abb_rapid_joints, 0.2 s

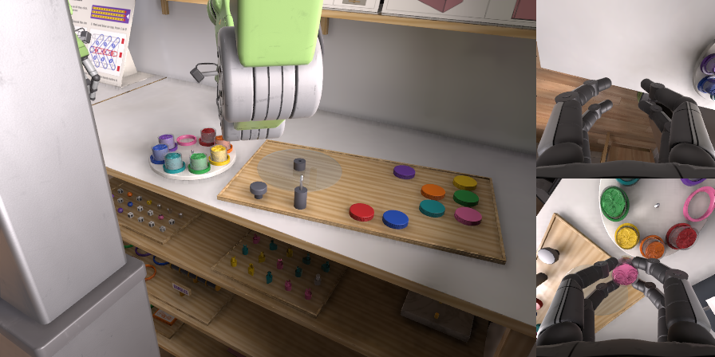R joints -40 18 26 71 111 158 99, 451 116 901, -1 -1 -100, 61 79 -1, 18, tips 19 -17 145, 18 17 145, -18 17 145, -18 -17 145. L joints 50 -27 89 50 58 -146 112, 328 496 935, 0 0 -100, 23 -97 0, 40, tips 18 28 147, 18 -28 147, -18 -28 146, -18 28 147. Torso joints 719. Base. Camera -256 -385 1277, 74 43 -52, 51 -86 1
T_ROB_R: MoveAbsJ [-40.3,18.3,26.4,71.4,110.7,158.4,98.5], vmax, fine, tool0;
T_ROB_R: g_MoveTo 18.1;
T_ROB_R: Set_thumb [18.5,-17.3,145.2];
T_ROB_R: Set_index [18.4,16.8,145.4];
T_ROB_R: Set_middle [-18.4,16.9,145.2];
T_ROB_R: Set_ring [-18.4,-17.0,145.5];
T_ROB_L: MoveAbsJ [50.1,-26.9,88.7,50.1,58.2,-145.9,111.7], vmax, fine, tool0;
T_ROB_L: g_MoveTo 40.1;
T_ROB_L: Set_thumb [18.2,28.4,146.6];
T_ROB_L: Set_index [18.4,-27.8,146.8];
T_ROB_L: Set_middle [-18.4,-27.6,146.1];
T_ROB_L: Set_ring [-18.4,28.2,147.0];
Set_torso [719.0];
Set_base [0.0,0.0,0.0];

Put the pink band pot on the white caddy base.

T_ROB_R: MoveAbsJ [-44.6,29.8,15.1,68.6,118.1,149.7,110.8], vmax, fine, tool0;
T_ROB_R: g_MoveTo 3.4;
T_ROB_R: Set_thumb [17.9,-7.7,141.6];
T_ROB_R: Set_index [18.4,1.0,139.5];
T_ROB_R: Set_middle [-18.4,1.9,139.3];
T_ROB_R: Set_ring [-18.4,-0.6,139.5];
T_ROB_L: MoveAbsJ [50.2,-26.9,88.7,50.0,58.3,-146.0,111.8], vmax, fine, tool0;
T_ROB_L: g_MoveTo 40.2;
T_ROB_L: Set_thumb [18.1,28.5,146.9];
T_ROB_L: Set_index [18.4,-27.4,146.5];
T_ROB_L: Set_middle [-18.4,-27.6,146.0];
T_ROB_L: Set_ring [-18.4,28.9,147.2];
Set_base [0.1,0.1,0.0];
